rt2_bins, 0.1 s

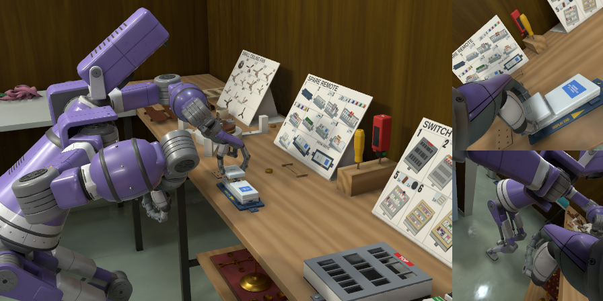R 168 -439 138, 0 0 -100, -17 99 0, 0, tips 17 41 103, 21 51 105, 7 44 66, -10 42 59. L 507 -53 70, 1 0 -100, -100 2 -1, 49, tips 15 -14 124, 23 -78 125, 6 -78 125, -10 -43 56. Base. Camera -75 -1527 696, 34 88 -34, 93 -37 -3

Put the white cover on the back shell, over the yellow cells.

0 128 128 128 128 128 128 255 128 125 131 127 130 131 128 127 127 128 128 126 128 128 127 128 128 128 164 128 128 128 128 128 128 128 128 128 128 128 128 128 128 128
